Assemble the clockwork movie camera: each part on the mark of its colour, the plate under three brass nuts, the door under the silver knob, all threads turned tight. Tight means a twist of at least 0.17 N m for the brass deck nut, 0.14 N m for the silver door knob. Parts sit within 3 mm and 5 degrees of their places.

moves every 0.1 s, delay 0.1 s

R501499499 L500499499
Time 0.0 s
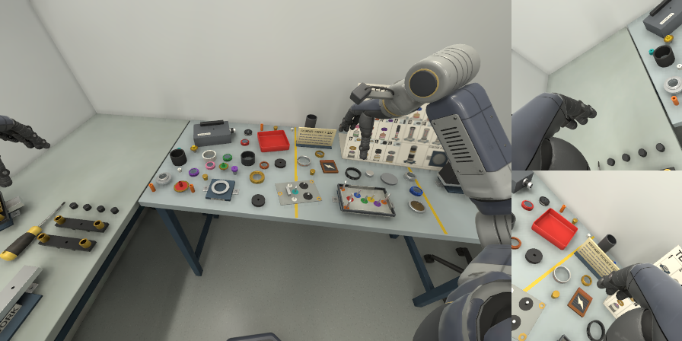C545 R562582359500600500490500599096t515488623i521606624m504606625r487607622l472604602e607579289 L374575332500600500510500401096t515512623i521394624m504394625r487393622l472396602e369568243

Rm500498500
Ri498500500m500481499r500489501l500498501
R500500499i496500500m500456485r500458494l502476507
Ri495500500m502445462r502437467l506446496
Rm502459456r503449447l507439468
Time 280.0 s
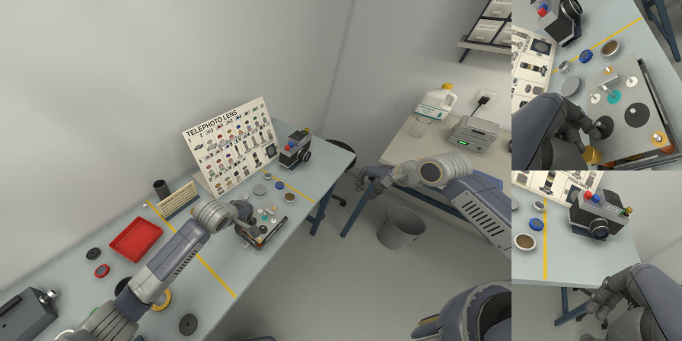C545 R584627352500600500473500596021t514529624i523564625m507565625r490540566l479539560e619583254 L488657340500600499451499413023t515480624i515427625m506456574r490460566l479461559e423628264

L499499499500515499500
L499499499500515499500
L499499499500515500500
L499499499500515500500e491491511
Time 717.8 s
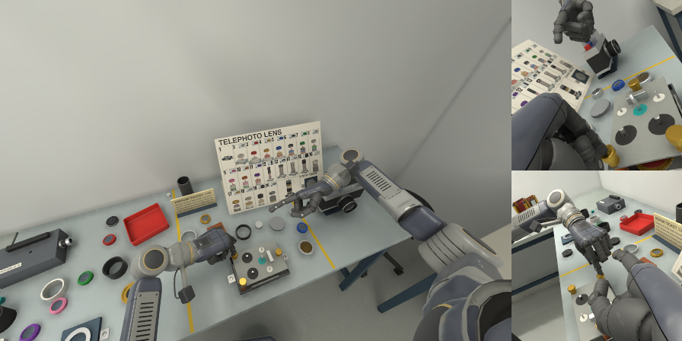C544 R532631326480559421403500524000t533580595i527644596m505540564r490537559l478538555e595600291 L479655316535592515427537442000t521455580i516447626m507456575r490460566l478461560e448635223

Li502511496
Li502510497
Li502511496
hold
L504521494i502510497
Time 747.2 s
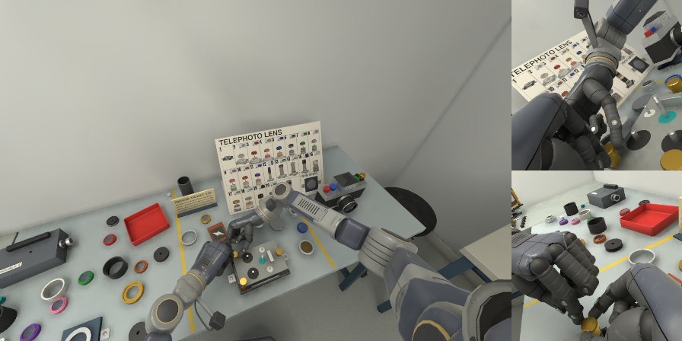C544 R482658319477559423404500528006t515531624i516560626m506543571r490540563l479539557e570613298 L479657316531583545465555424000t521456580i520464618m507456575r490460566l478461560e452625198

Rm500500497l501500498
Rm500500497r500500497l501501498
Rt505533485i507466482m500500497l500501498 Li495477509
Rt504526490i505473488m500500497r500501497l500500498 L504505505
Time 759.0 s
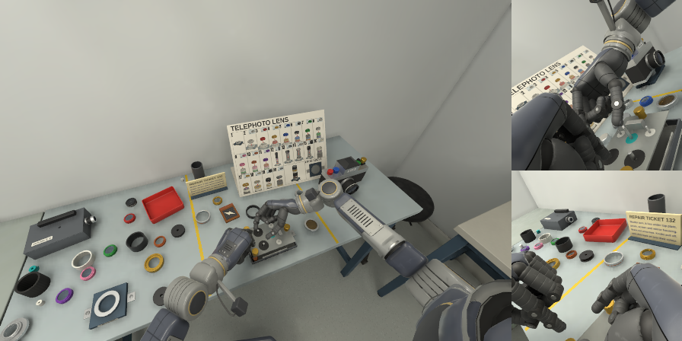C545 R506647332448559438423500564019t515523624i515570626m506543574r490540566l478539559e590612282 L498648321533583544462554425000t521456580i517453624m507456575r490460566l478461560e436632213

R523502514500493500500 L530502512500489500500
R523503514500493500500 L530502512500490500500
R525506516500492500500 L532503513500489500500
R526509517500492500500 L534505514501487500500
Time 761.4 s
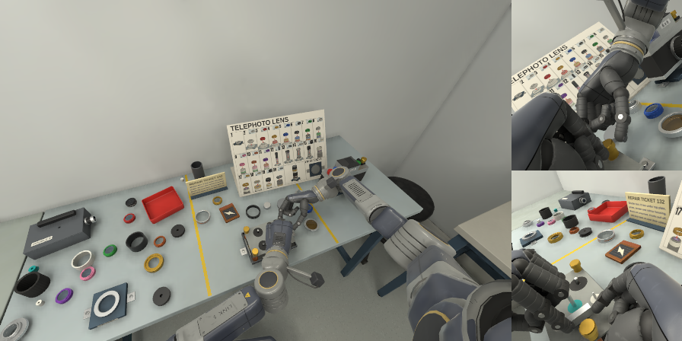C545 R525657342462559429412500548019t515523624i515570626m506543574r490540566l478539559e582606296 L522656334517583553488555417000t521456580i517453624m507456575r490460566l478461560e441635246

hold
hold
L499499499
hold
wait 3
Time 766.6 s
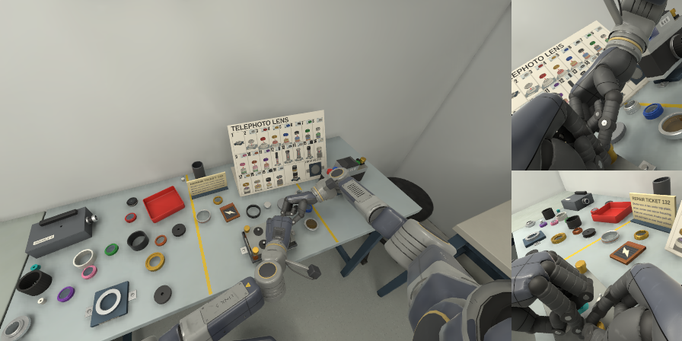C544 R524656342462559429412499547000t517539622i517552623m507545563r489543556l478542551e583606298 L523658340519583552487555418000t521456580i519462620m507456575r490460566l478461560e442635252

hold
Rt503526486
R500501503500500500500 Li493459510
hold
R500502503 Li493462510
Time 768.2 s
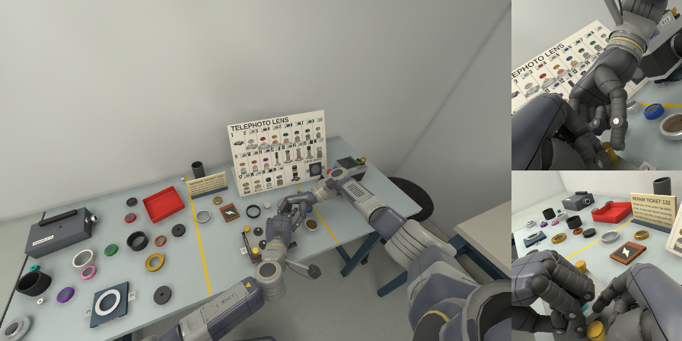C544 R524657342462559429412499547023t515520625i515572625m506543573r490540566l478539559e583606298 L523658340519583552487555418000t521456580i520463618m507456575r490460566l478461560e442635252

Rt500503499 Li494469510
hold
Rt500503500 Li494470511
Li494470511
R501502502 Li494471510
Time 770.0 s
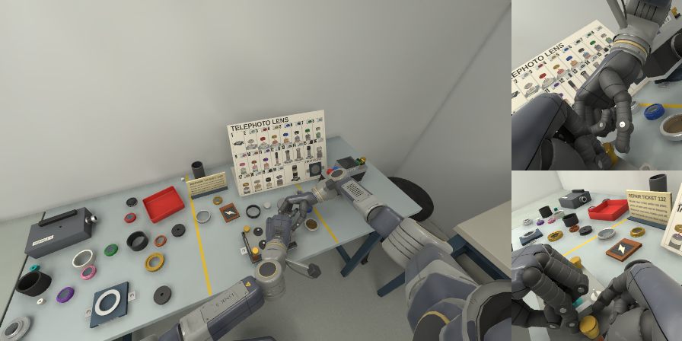C544 R525659343462559429412500548018t515524624i515570625m506543574r490540566l478539560e581606299 L523658340519583552487555417000t521456580i520465617m507456575r490460566l478461560e442635252

hold
hold
Rt500505500i500496500 Li494465509
Li494464509
R500501501i500495500
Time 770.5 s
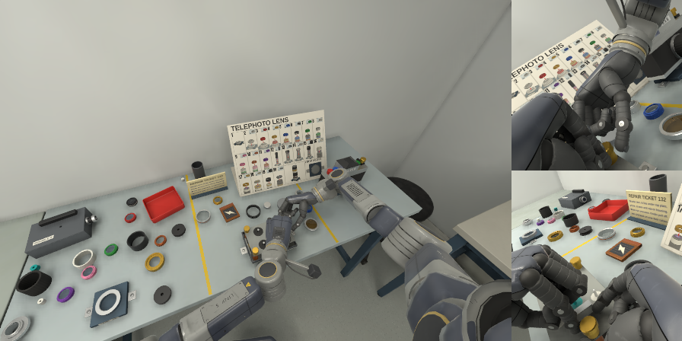C544 R525659343462559429412500548015t515526624i515569625m506543574r490540566l478539560e581605299 L523658340519583552487555417000t521456580i519464619m507456575r490460566l478461560e442635252

Rt500504500i500495500
Rt500504500i500495500 Li494464508
Rt500499500i500495500 Li493463508
Rt500499500i500495500 Li493462508
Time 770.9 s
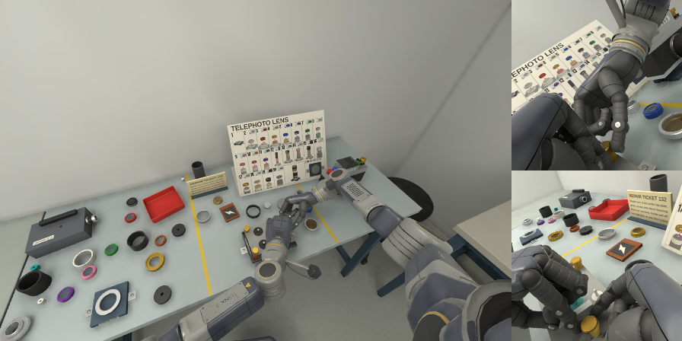C544 R525659343462559429412500548009t515529625i515563625m506543574r490540566l478539560e582606299 L523658340519583552487555417000t521456580i519463620m507456575r490460566l478461560e442635252

Rt500502500i500499500 Li493461508
Rt501517495i502486495m500501499r500500499l500500499 Li493460508
Rt503531488i505473487m500500497r500500497l501500497
Rt505539481i507465480
Rt505537482m500500497r500500497l501501497
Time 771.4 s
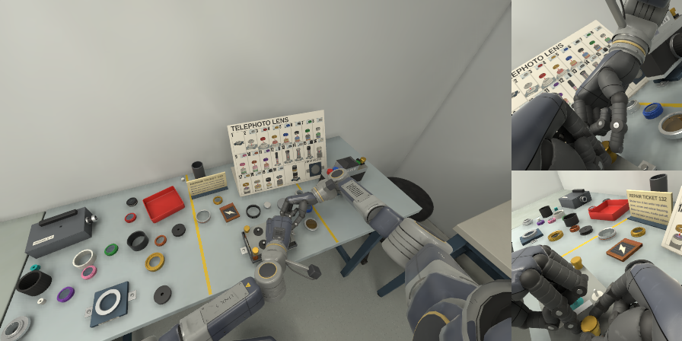C544 R525659343462559429412500548005t515531624i516560625m506543571r490540563l479539557e582606299 L523658339519583552487555417000t521456580i519462620m507456575r490460566l478461560e442635252

Rt505537482i507465481m500500497r500500497l501500498
Rm500500497l500500498
Rm500500497r500500497l500500498
hold
Rm500500497r500501497l500501498
hold
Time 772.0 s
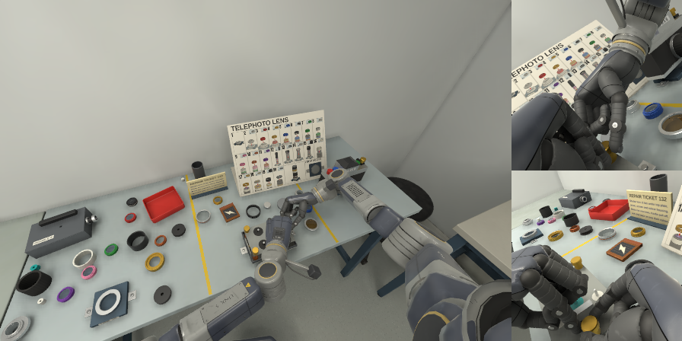C544 R525659343462559429412500547005t515532624i516560625m506544567r490540559l479540554e582606299 L523658339519583552487555417000t521456580i519462620m507456575r490460566l478461560e442635252

Rm500500497l500501498
Rr499501498l500501498
hold
Rm500501498r500501499
hold
Rr500502499
hold
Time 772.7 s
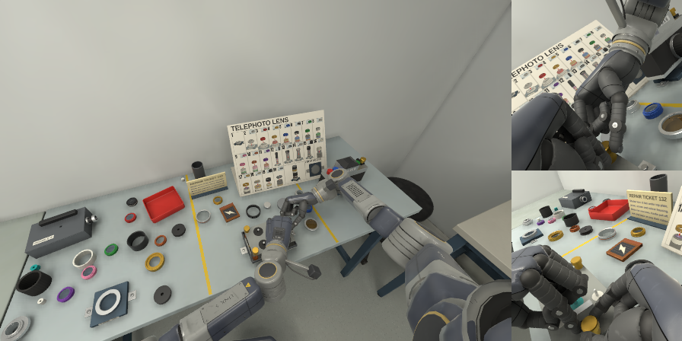C544 R525659343462559429412500547006t515532624i516560625m506545562r490543555l478542551e582606299 L523658339519583552487555417000t521456580i519462620m507456575r490460566l478461560e442635252

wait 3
R500501503
hold
hold
R501501503499507500500
R502501502499513500500 L496502514
R503501501500516500500 L495502514
R503502502500516500500 L494502515
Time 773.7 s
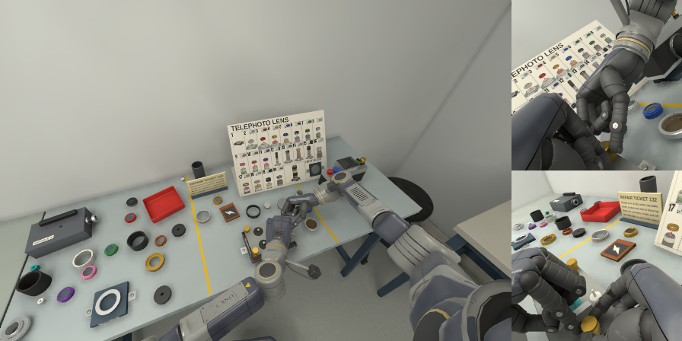C544 R525659343455559433417500555006t514532624i516560625m506545562r490543555l478542551e585608294 L523658340519583552486555417000t521456580i519463620m507456575r490460566l478461560e442635252

R501502501500513500500e513510475 L494503515500502500500
R500502501500511500500 L494503516500505500500
R500502501499510500500t506529488i506471486 L494503516501507501500
R500502501499509500500t505522492i504478491l500501499 L494503516501507501500
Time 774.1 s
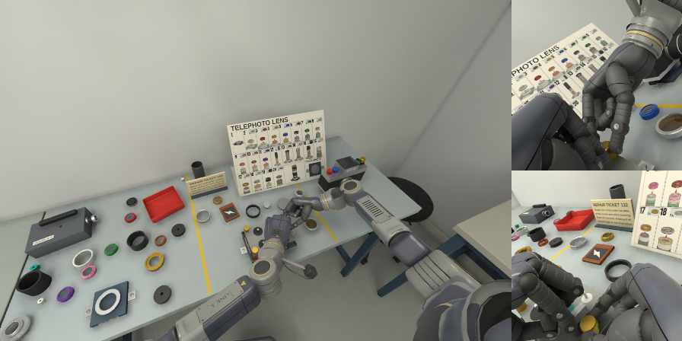C544 R526658343442559444430500571005t513533624i516561625m506545562r490543555l478542551e591613283 L523658340522583551482554418000t521456580i519463620m507456575r490460566l478461560e441635250

R500502501500509500500t506525490i505474488 L495503517500507500500
R500502501500509500500t507529488i506471486 L495503517500507500500
R500502501499509500500t507533485i507468483 L496503516501507501500
R499502502499509501500t508536483i508465481l500499501 L496503516501508501500
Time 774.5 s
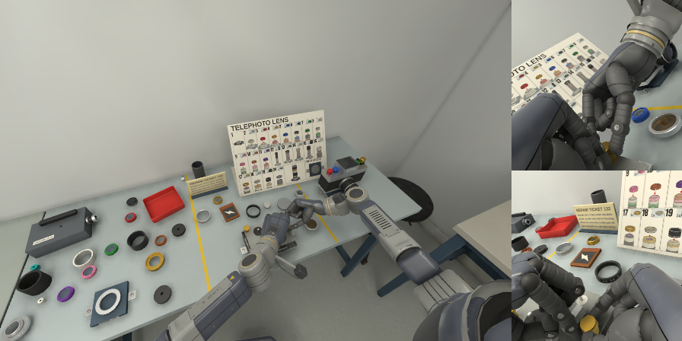C544 R526658343434560454442500582005t513533624i515561625m506545562r490543555l478542550e593617273 L523658341530584546470554422000t521457580i519464620m507456575r490460566l478461560e439636247

R499502501500509501500 L497503516501508500500i493459509
R499502501500509500500e501505483 L497503516501507500500
R498502501499507500500t508536482i507466481l501500500 L497503515501505500500i493459509
R497502501499504501500 L497503514i493459510
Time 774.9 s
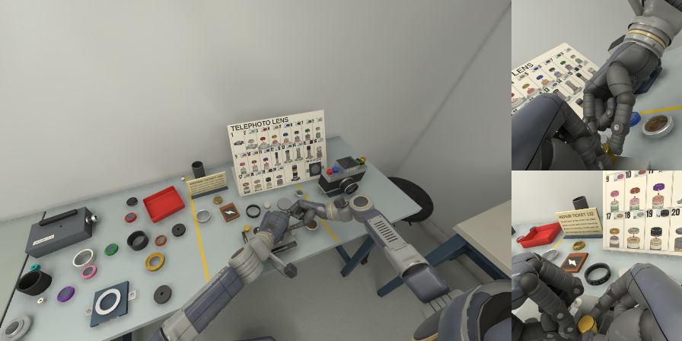C544 R527658343429559463454500589004t513533624i516559625m506545562r490543555l478542551e593619266 L523658341535583543460555426000t520457580i520466618m507456575r490460566l478461560e437635248

R496501500500502501500 L496503514501500501500
Rt507520490i505475486
Rt507513494i504480490m500500501r500500501l500500501 L496503513
R494501497t505490506i498509503m500499512r500497511l501497509
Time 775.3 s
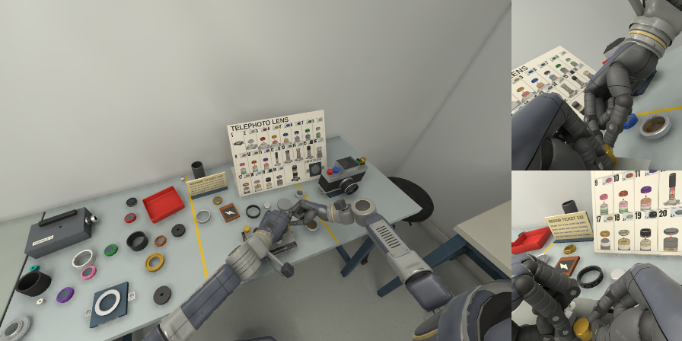C544 R527658344427559467458499591000t510548619i517553622m506545562r490543555l478542551e592620264 L523658341536583542458554427000t520457581i520467618m507456575r490460566l478461560e436635248

Rt505482506i498511503m500499509r500497508l501498506 L496503512
R497502498t505477505i498516502 L495502506
R499503499t506472505m500500502r500500502l500500502 L494501500
R499502499t508472504m500500502r500500502 L494500496501497500500
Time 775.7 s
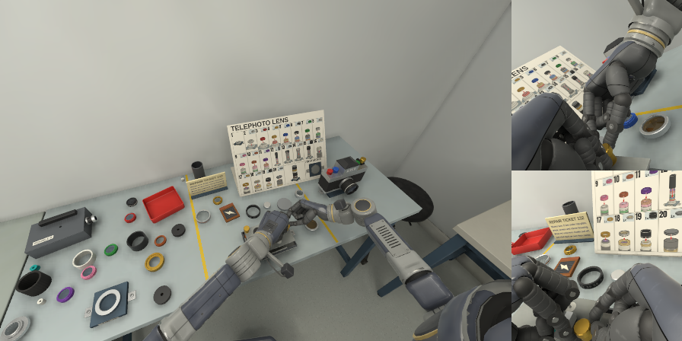C544 R527658344427559466458499591004t511536622i515566625m506544571r490540564l479540557e592620264 L523658339536584542458554427000t520457581i519462620m507456575r490460566l478461560e437636245

Rt505486501i500502500m500500502r500500502 L494498493501495500500i494463507
Rt501500500m500500502l500500501 L497497494501492500500i494464504
R500500500500499500500t498506499 L501498495501489500500
R500501500500496500500t498507500 L503498498501487500500i495470502
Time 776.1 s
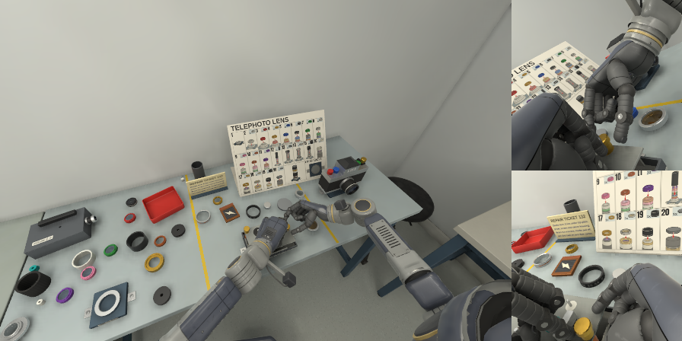C545 R527659343427559465457500590023t517518625i515570625m506543574r490540566l478539559e593619263 L521658335531584545465554423000t521456580i516446626m507456575r490460566l478461560e439636238

R500501501500492499500 L504497500501485499500i496473501
R498500502500488499500 L505496501502485499500i496475501
R497500502500485500500 L504495503502486499500i496478501
R496500501499483500500 L503495504501489500500i497479501
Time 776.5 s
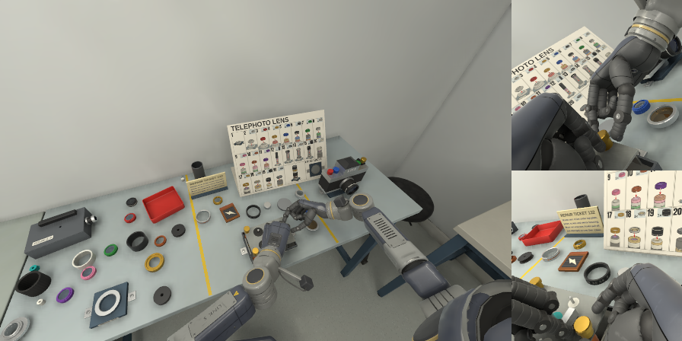C545 R527659343433559455444500583018t515524625i515570625m506543574r490540566l478539559e592616273 L522659333521584551482554418000t521456580i516442627m507456575r490460566l478461560e440636245

R496500501499482500500 L502495505501492500500i497480501
R496500500500482500500 L501496508502495499500i497481501
R495499499500483500500 L501496512i497481501
R496499500500484500500 L501497513i497480502
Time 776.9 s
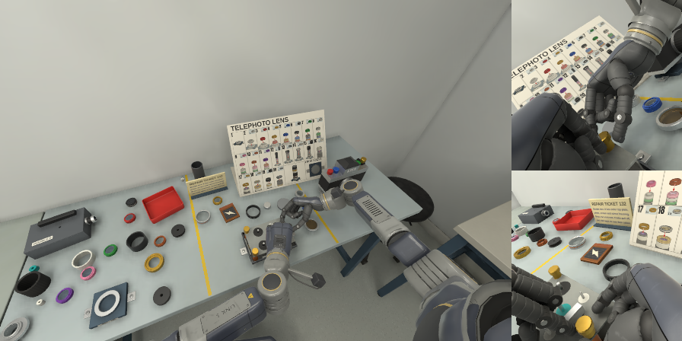C545 R526659343448559438424501565018t515524625i515570625m506543574r490540566l478539559e588610288 L523658334516583553491555417000t521456580i516448626m507456575r490460566l478461560e441635250

R497500501500486500500e486486527 L501498513i497481503
R499501501500489500500 L502499514i497479503
R500501501500493500500 L501500514
R500501501500496500500 L501502513500500500500
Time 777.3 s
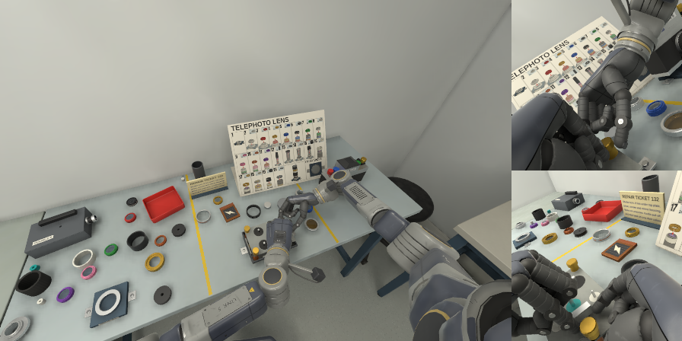C544 R525658343461559429413501549018t515524625i515570625m506543574r490540566l478539559e583606298 L523657338516583553491555417000t521456580i518458622m507456575r490460566l478461560e442635253

L501503513i496474506
L500504514i495470506
L499504514i495468507
L499505514
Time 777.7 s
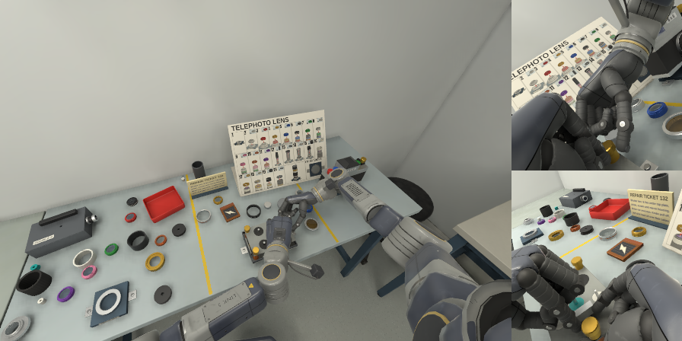C544 R525658343462559429412500547018t515524625i515570625m506543574r490540566l478539559e582605299 L523657339517583553490555417000t521457580i519461621m507456575r490460566l478461560e442634254

L498505514i494466507
hold
Li494464508
Li494463508
Li494462508
Li494461508
Li493460508
Li493459508
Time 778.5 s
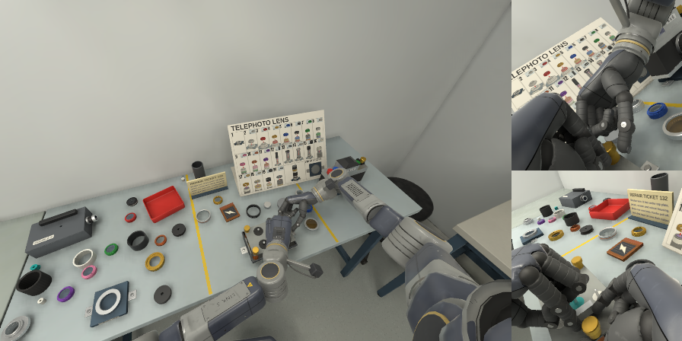C544 R525658343462559429412500547018t515524625i515570625m506543574r490540566l478539559e582605300 L523657340517583553490555417000t521457580i519462620m507456575r490460566l478461560e442635254

R501502504 Li493460508
Li493462508
R501501503 Li493461508
hold
Li493460508
Rt500506500i500496500
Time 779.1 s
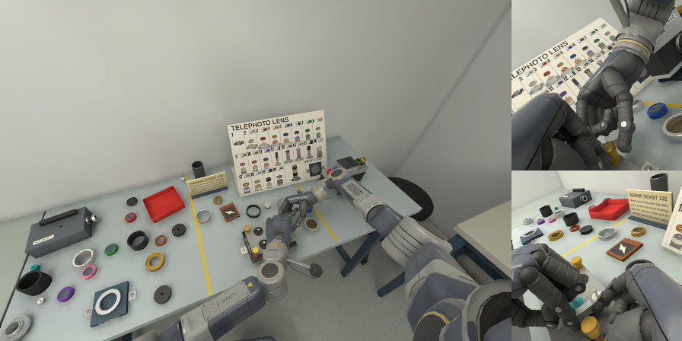C544 R525658343462559429412500547018t515524625i515570625m506543574r490540566l478539559e582605300 L523657340517583553490555417000t521456580i519462620m507456575r490460566l478461560e442634254

L497506513
Rt500506500i500495500 Li493461508
Rt500505500i500495500 Li494462508
Rt500500499i500495500
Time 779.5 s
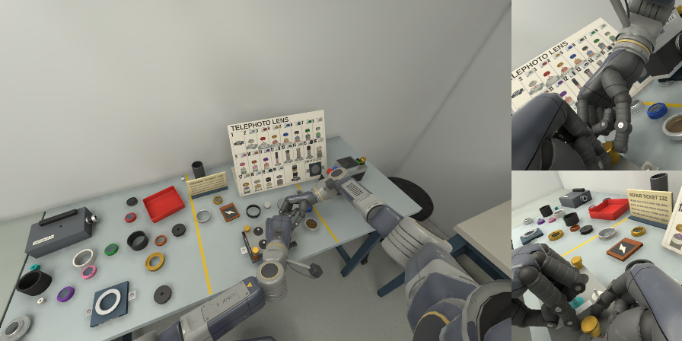C544 R525658343462559429412500547010t515529625i515565625m506543574r490540566l478539559e581605300 L523657340517583553489555417000t521456580i519462620m507456575r490460566l478461560e442635254

Ri500495500
R500502503t500503499i500499500 Li493460508
Rt501518495i502486495m500500498r500500499l501500499
Rt503532488i505474488m500500497r500500497l501500497 Li494462508
Rt505540481i507465481m500500497
Rm500500497r500500497
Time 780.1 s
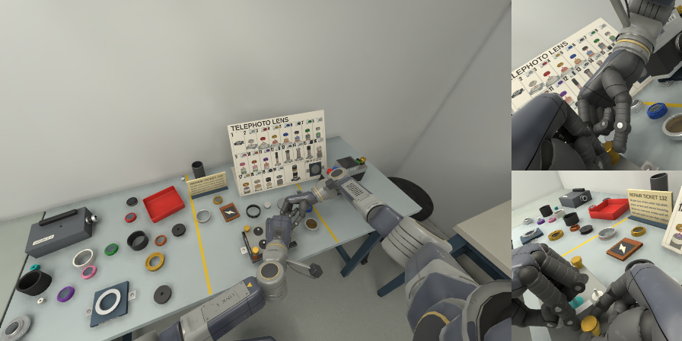C544 R525658343462559429412500547006t515532624i515561625m506543572r490540564l479539558e581605300 L523657340517583553490555417000t521456580i519462620m507456575r490460566l478461560e442635254

Rm500500497r500500497l501500498 Li493460508
Rt505537482m500500497l501501498
Rm500500497r500500497l500501498 Li493462508
Rm500500497l500500498
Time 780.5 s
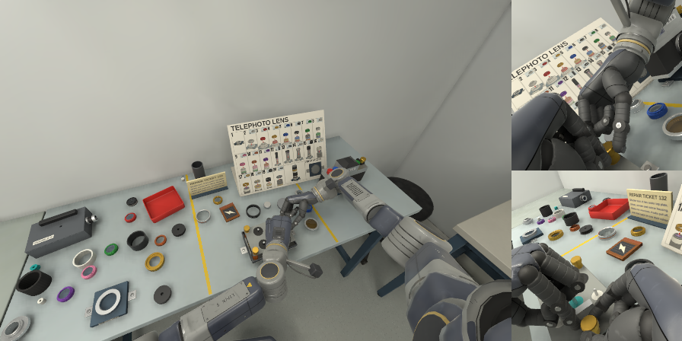C544 R525658343462559429412501547005t515532624i516561625m507544568r490540560l479540555e581605300 L523657340517583553489555417000t521456580i519462620m507456575r490460566l478461560e441635254

Rm500500497r500501497l500500498
hold
Rm500500497r500501498l500501498 Li493460508
Li493461508
R500502502500504500500m500501498r499501498
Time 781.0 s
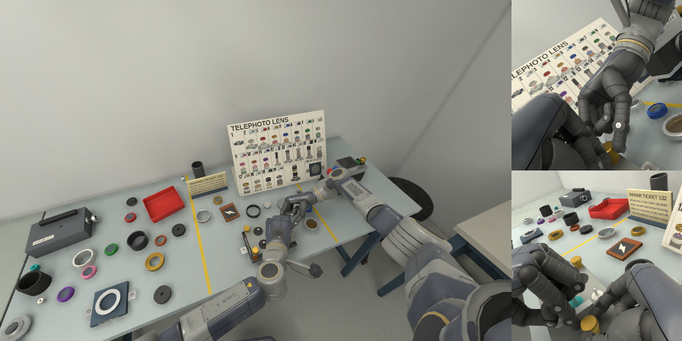C544 R525658343462559429412501547005t515532624i516561625m507544564r490541557l479540552e581605300 L523657340517583553489555417000t521456580i519462620m507456575r490460566l478461560e441635254

R500502500500510500500 L496506514i493462508
R500502500500514501500r499501499l500501499 L495506513
R500502500499514501500 Li493460508
R500502501499511500500 L494506514500499501500i493462508
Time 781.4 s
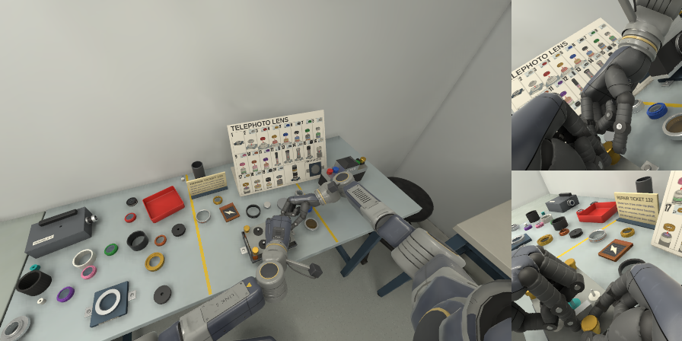C544 R525658343452559435420500560005t514533624i516561625m507545563r490542556l478541551e587610290 L522657340517583553489555417000t521456580i519462620m507456575r490460566l478461560e441635253

R499502501500509500500 L493506514500501501500
R499502502500508500500t508537482r500501500e507505485 L493506515501502501500
R500502502500507501500 L493506515501502500500
R500502502500507501500 L493506514500502500500
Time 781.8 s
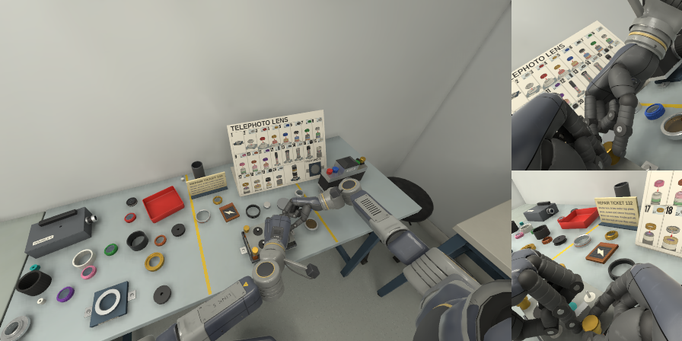C544 R525658343445559441427501569005t513533624i516561625m507545563r490542556l478542551e590612285 L522657340520583552486555418000t521456580i519463620m507456575r490460566l478461560e440635252

R499502502500507500500 L493506515500503501500
R499502502500507500500 L493506515500504501500
R500502503500508500500 L494506515500505501500
R499502503499506500500 L494506515500503501500
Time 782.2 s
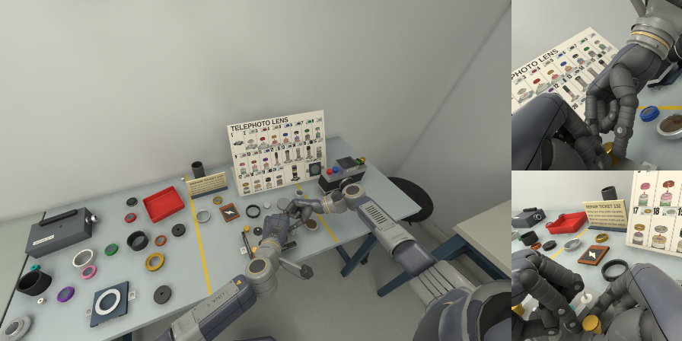C544 R525659343438559448436500577005t513533624i516561625m507545563r490543556l478542551e592615277 L522657340525583550478555419000t521456580i519463620m507456575r490460566l478461560e439635249

Li493461509
Rt510537482
hold
Li493459509
